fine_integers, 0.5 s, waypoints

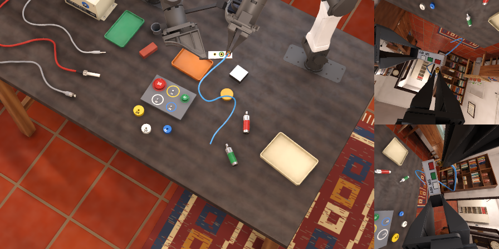R 363 38 319, 67 65 -36, 37 14 92, 21. L 337 104 355, 81 -9 -58, -1 99 -17, 8. Camera 1154 409 1799, -36 -19 -91, -45 89 -1
36326,3786,31949,10752,20730,15169,2135,33747,10376,35514,-1063,21874,-1797,775

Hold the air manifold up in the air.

36284,3746,31795,10505,20812,15018,1135,33765,10385,35174,-982,21918,-1719,0
